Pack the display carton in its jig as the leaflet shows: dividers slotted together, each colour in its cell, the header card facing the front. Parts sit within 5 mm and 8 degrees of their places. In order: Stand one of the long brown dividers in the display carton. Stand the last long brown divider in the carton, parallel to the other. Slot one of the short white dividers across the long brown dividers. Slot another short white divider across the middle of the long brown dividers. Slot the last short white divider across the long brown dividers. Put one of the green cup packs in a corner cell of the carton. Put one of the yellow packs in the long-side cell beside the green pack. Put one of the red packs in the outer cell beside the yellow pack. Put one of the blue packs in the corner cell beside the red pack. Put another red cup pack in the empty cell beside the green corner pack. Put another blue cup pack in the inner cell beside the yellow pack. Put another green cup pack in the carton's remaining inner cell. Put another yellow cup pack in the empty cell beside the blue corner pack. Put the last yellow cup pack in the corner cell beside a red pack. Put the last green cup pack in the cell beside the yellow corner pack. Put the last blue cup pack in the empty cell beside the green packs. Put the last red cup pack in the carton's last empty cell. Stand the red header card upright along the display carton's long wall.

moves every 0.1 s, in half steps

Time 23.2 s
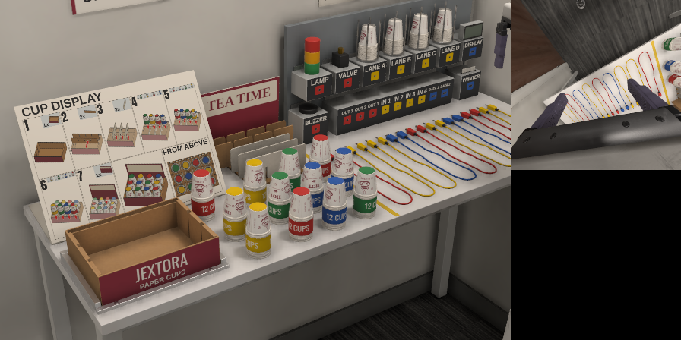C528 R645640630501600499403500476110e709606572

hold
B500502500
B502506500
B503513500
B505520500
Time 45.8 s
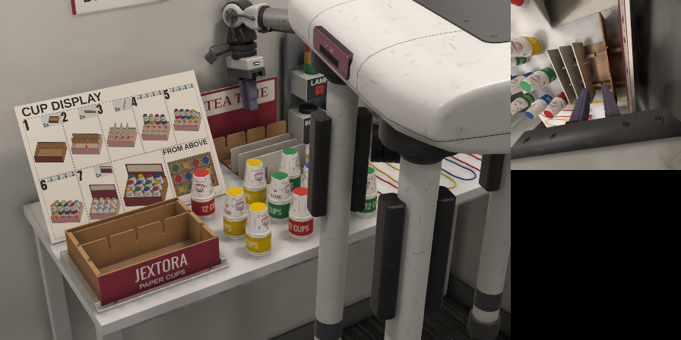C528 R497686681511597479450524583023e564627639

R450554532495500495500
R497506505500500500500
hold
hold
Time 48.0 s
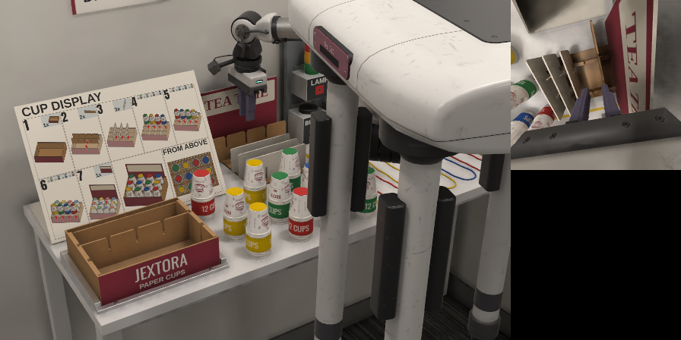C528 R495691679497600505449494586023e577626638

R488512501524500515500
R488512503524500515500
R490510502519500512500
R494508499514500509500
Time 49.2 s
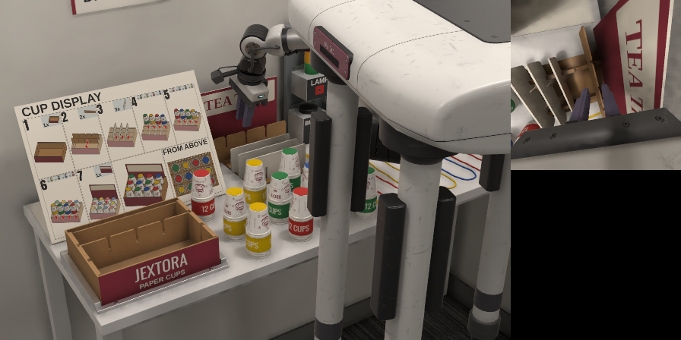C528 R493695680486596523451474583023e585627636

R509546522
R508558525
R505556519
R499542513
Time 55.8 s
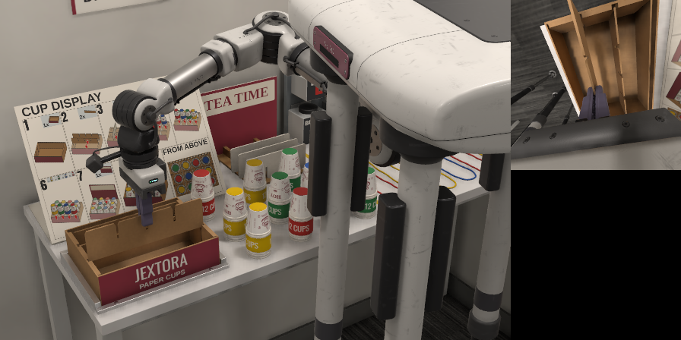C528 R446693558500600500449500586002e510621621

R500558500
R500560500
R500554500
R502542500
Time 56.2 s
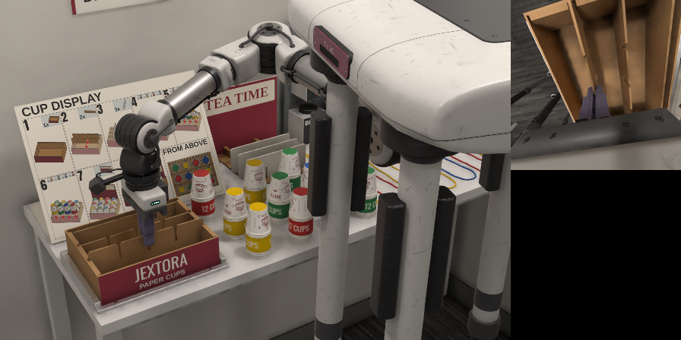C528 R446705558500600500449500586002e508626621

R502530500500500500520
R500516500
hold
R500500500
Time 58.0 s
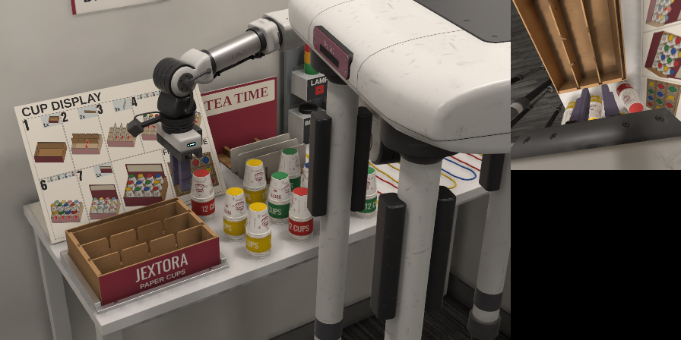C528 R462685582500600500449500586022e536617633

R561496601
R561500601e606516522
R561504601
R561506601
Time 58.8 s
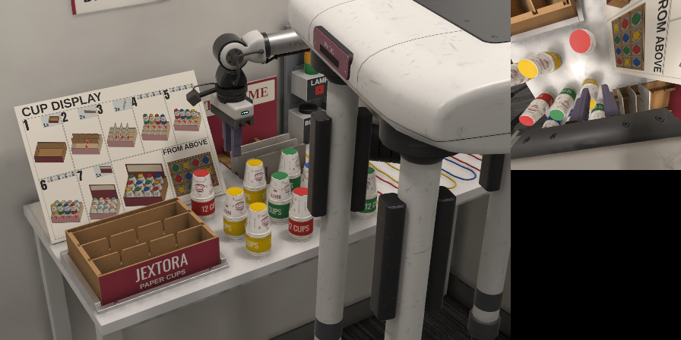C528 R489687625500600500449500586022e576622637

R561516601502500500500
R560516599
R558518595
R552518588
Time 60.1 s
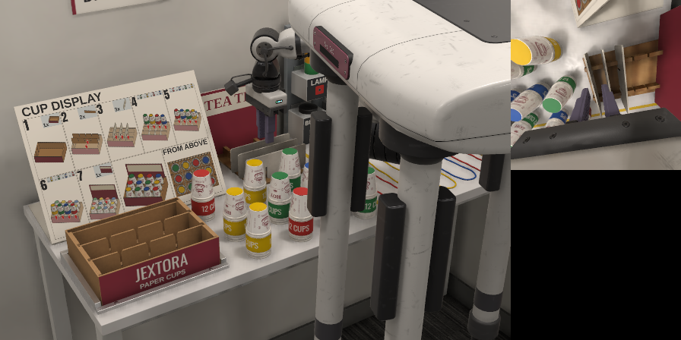C528 R507694652500600500449500586022e594628633

R525546502
R523560503
R517558502
R506542501
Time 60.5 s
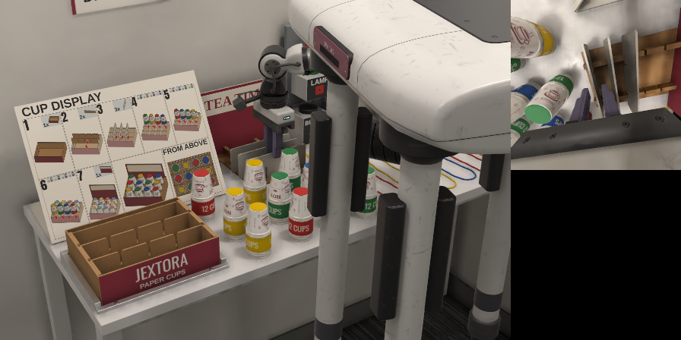C528 R511705653500600500449500586022e598633632

R500524500
hold
hold
R500498500500500500478
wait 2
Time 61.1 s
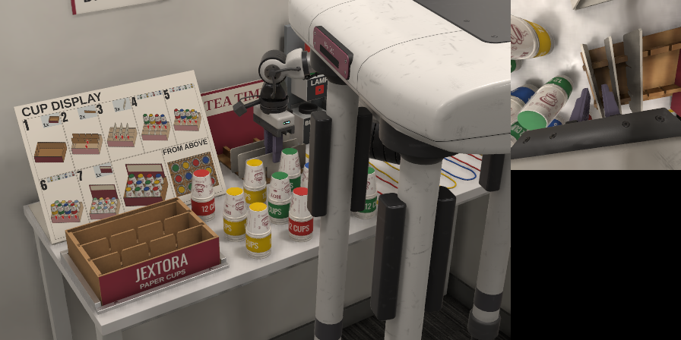C528 R511707653500600500449500586022e598634633

hold
hold
hold
hold
hold
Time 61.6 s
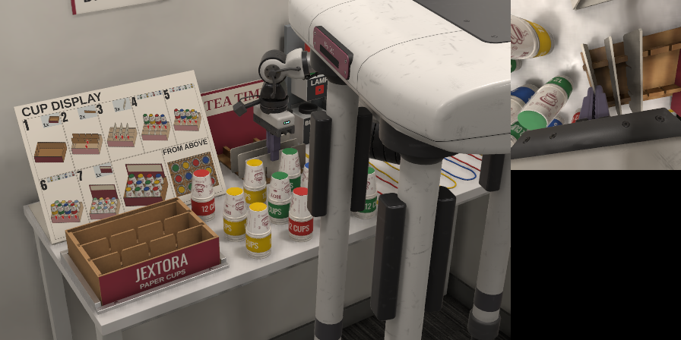C528 R511707653500600500449500586002e598634633

R500486500
R500470500
R500454498
R497444497500502500500
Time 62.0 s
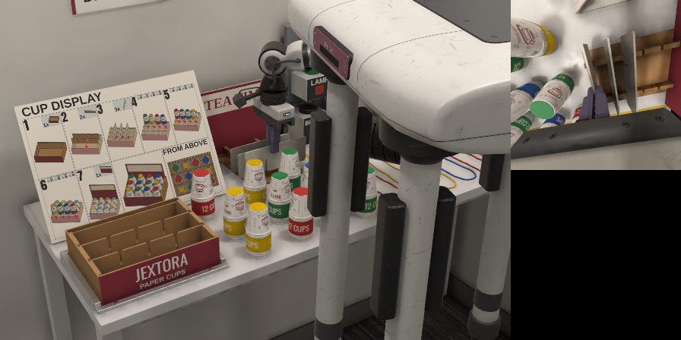C528 R511700652500600500449500586002e598631632

R489436488500508500500
R480426478500514500500
R468422460500520500500
R456420447498526500500
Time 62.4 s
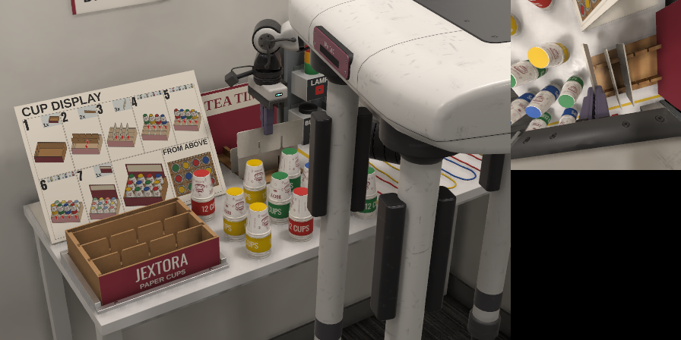C528 R506685647500600501458500591002e596624632

R445432433498532500500
R437444426498536500500
R434460421500538500500
R431472418498540500500
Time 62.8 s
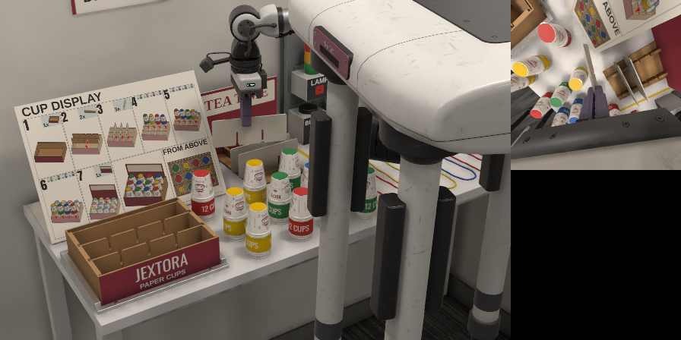C528 R495675634500600501479499598002e585614633

R431484416498540500500e423492514
R429490416498540500500e418510517
R429498416498540500500e412502511
R429504416500540500500e408492503
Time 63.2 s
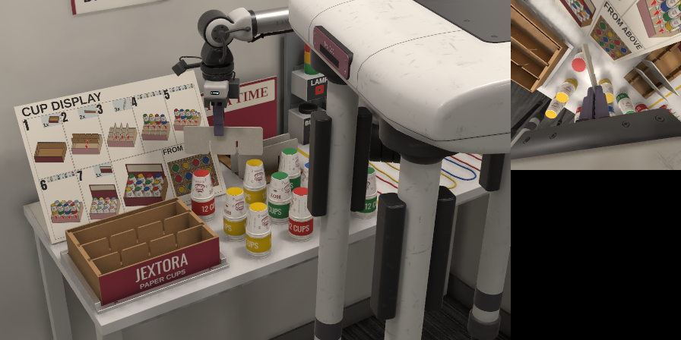C528 R479673616500600500510500599002e569613635

R428508414500540500500e402512505
R428512414498538500500e400520501
R426514415498540500500
R426514415500540500500
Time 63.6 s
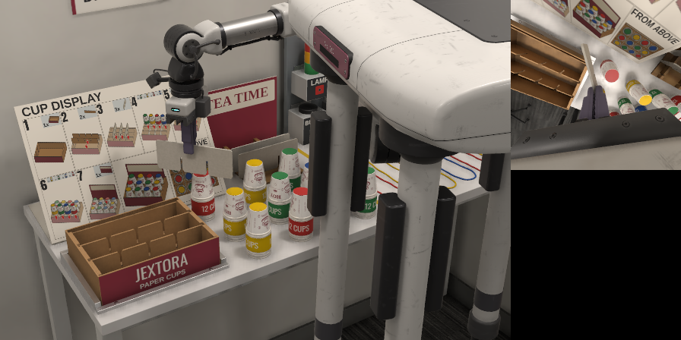C528 R464675599500600500537500593002e549614635

R428514412500540500500
R428516414500538500500
R429516416498540500500
R429518416500540502500
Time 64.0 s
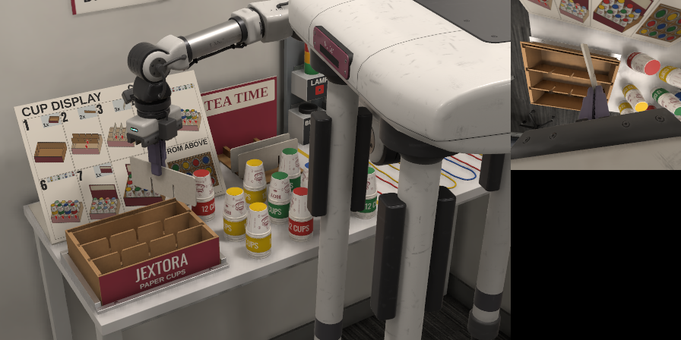C528 R451678584501600500558499581002e528612628

R429518416500540502500
R429520416500538500500
R432522420500536500500
R437524426500534500500
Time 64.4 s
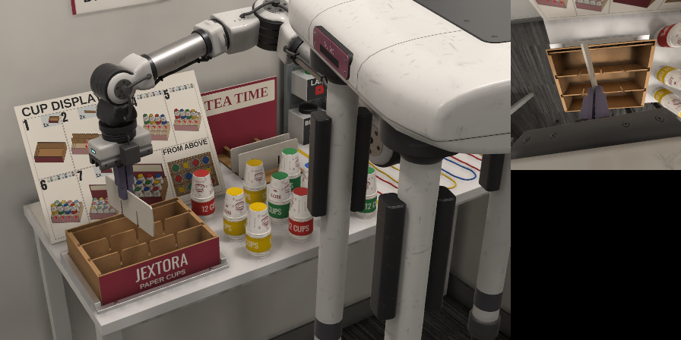C528 R435683565501600501579499561002e509612617

R452520444500528502500
R466514463500518502500
R484508483500508500500
R494502493500504500500
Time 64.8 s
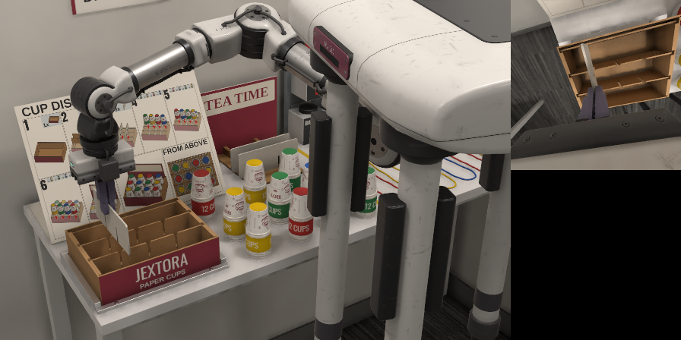C528 R429685559501600501586499551002e501614610

hold
hold
hold
R500514500
R502528500500498500500
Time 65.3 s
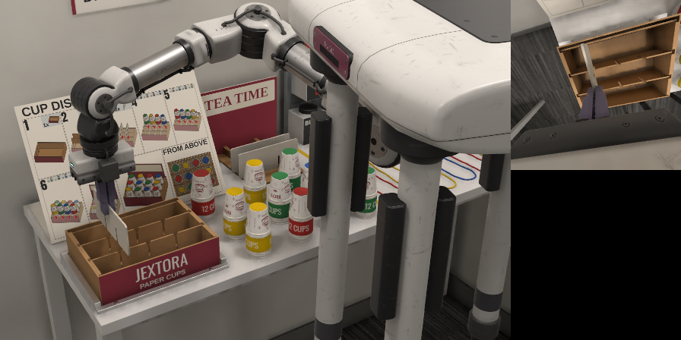C528 R429686559500600501586499551002e500614610

R502540500
R502542501
R500550500
R500558500
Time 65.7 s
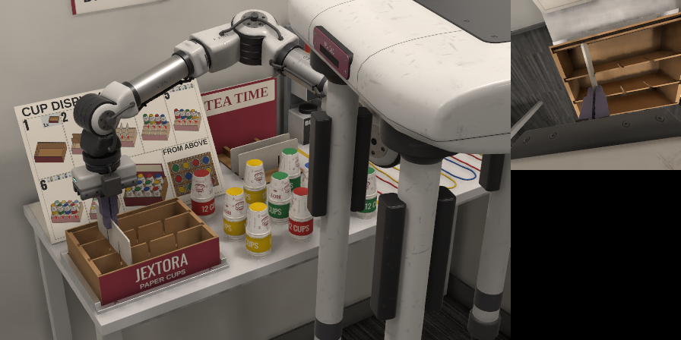C528 R429695559501600501586499551002e499618611

R500560500
R502556500
R502542500
R500530500498500500520
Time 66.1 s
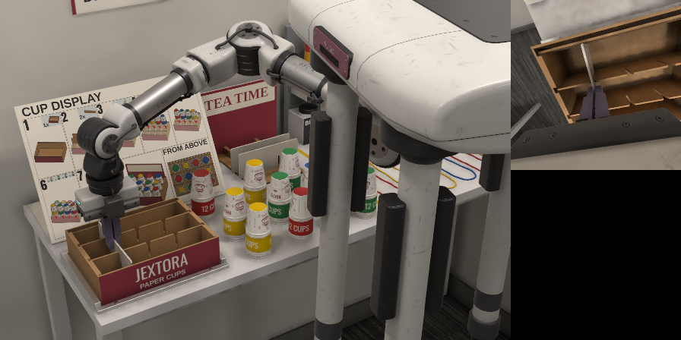C528 R429705559501600501586499551002e498624611

R500514500
hold
R500506502500500500500
hold
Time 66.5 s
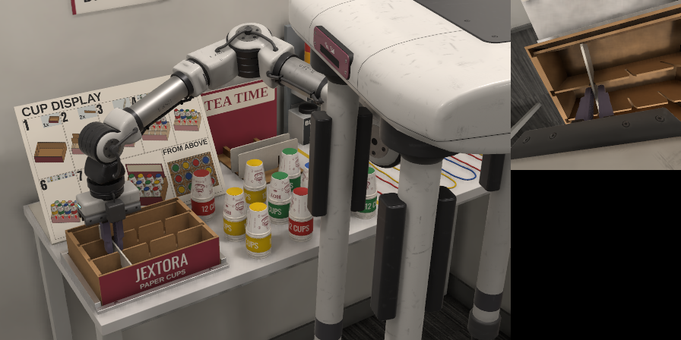C528 R429708559500600501586499551017e498625611

hold
hold
hold
hold
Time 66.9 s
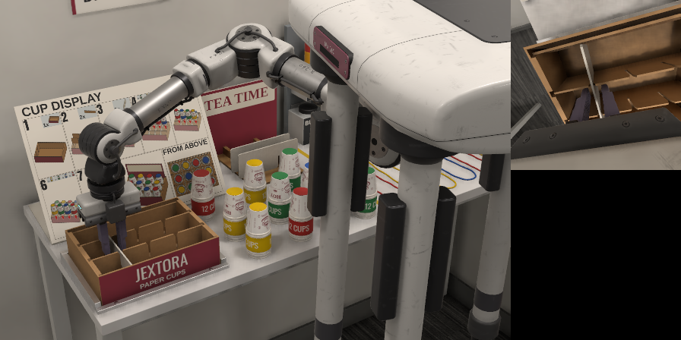C528 R429708559500600501586499551022e498625611

hold
hold
R498484500
R500466500500498500500
R506438507500494500500
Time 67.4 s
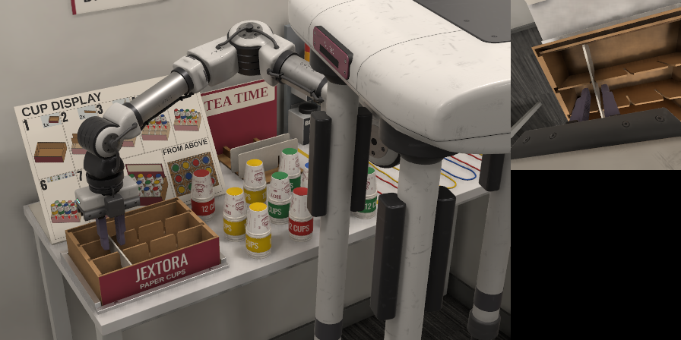C528 R429703559500600501585500552022e498623611

R514420517500488500500
R528416541500480500500
R541426560500470500500
R551446576500464500500
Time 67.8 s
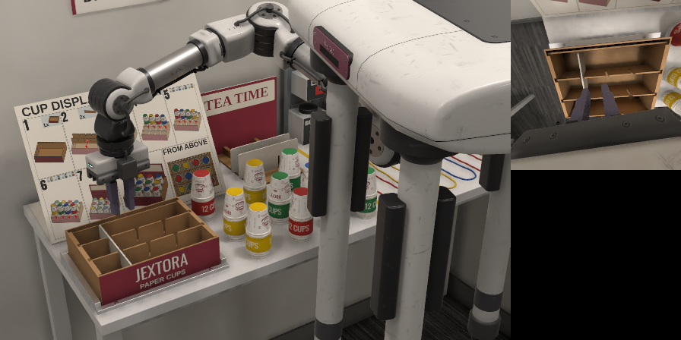C528 R436688568500600501576500565022e507615617

R554462582500462500500e578492553
R558478587500462500500
R558488589500460500500
R559496591500460500500
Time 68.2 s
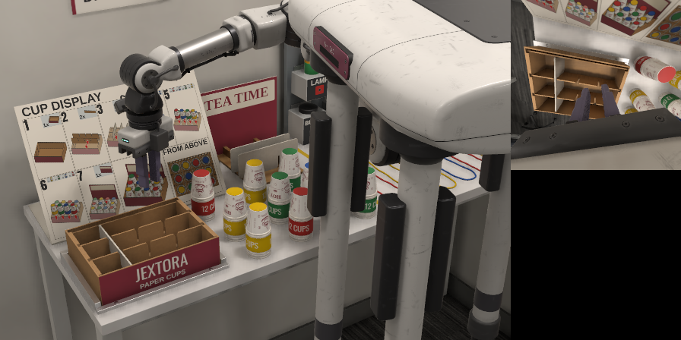C528 R448683585499600500555500583022e524614627

R559500593501462498500
R559504593501462498500
R559508593500462500500
R559512593500460500500
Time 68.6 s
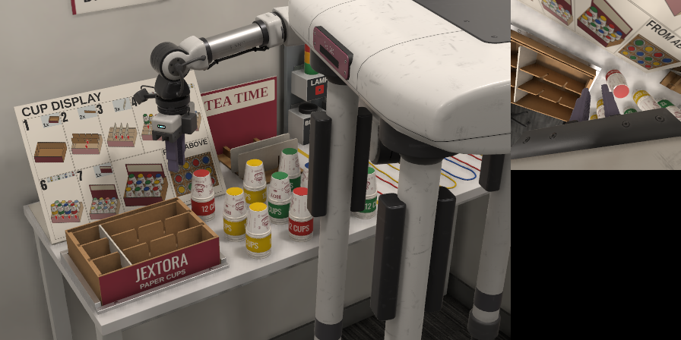C528 R460684603500600500532500595022e542616634

R560514595502460500500
R561516594502462500500
R561516594500462500500
R561516594500462500500
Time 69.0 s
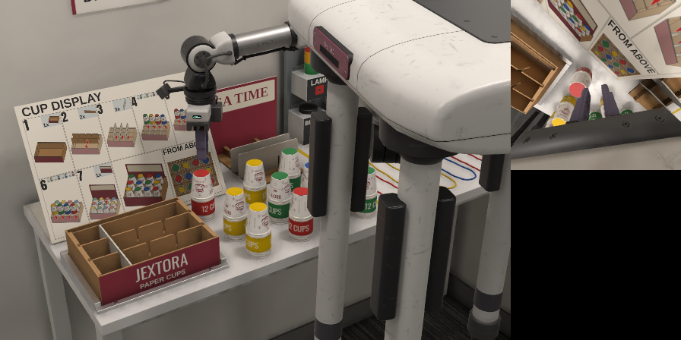C528 R471687620500600500508500600022e559621638

R561516592502462500500
R563514592502462500500
R564514590502460500500
R564514590500460500500
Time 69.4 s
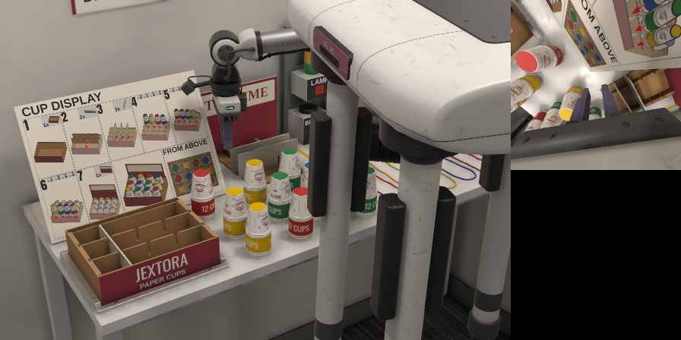C528 R484690638500600500481500598022e574625638

R566514589502460500500
R565512585502462500500
R563510575502466500500
R549506558500474500500
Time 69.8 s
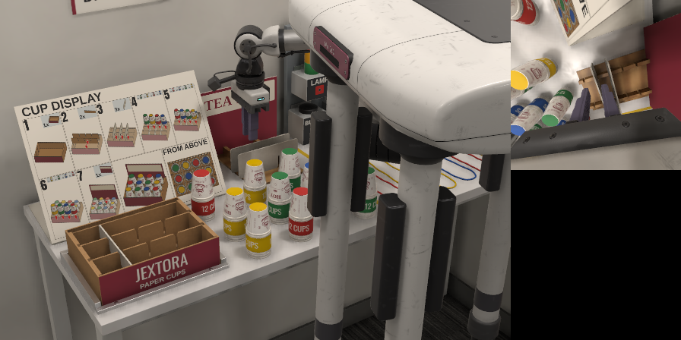C528 R499693656500600500454500589022e585628636

R534504537500482500500
R517502519
hold
hold
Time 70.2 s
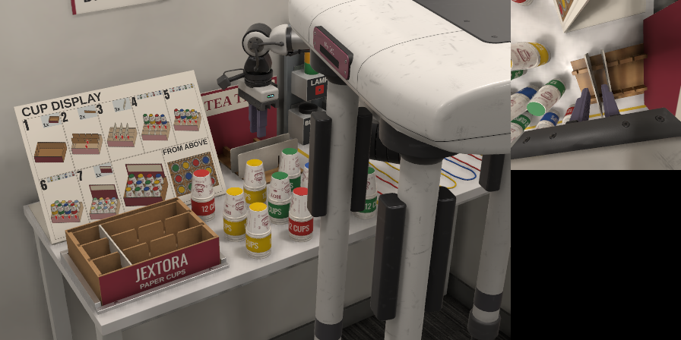C528 R502693660500600500450500586022e589629635

hold
R506512501
R515526503500498500500
R524546505
R524558505
